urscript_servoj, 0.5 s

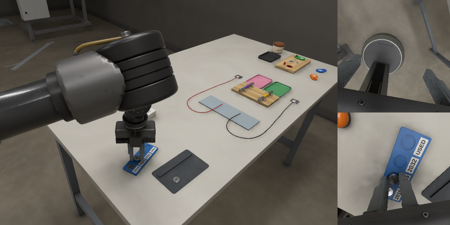R joints -28 108 3 104 -61 10 111, 365 -604 26, 0 0 -100, 0 -100 0, 19. L joints 155 -8 -120 101 -32 56 -148, 383 -52 318, 0 0 -100, 0 -100 0, 110. Torso joints 640. Camera -176 -626 581, 81 -10 -58, -9 -99 5
servoj([-0.4877, 1.8910, 0.0454, 1.8101, -1.0574, 0.1700, 1.9411]) # right
rq_move(210) # right
servoj([2.7092, -0.1419, -2.0952, 1.7558, -0.5555, 0.9697, -2.5891]) # left
rq_move(0) # left
set_torso([0.640])

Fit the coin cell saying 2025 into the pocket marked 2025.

servoj([-0.5221, 1.8894, 0.0576, 1.8060, -1.0378, 0.1606, 1.9438]) # right
rq_move(215) # right
